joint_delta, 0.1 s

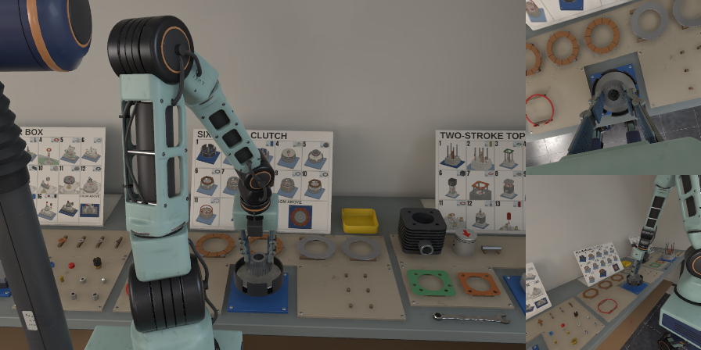R joints -18 11 -42 140 44 21 -64, 394 -110 118, 30 1 -95, 1 -100 -1, 41. Torso joints 364. Base. Camera -544 -196 824, 88 7 -47, 7 -100 -2

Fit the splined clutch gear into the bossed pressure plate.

R517507515503525495473493
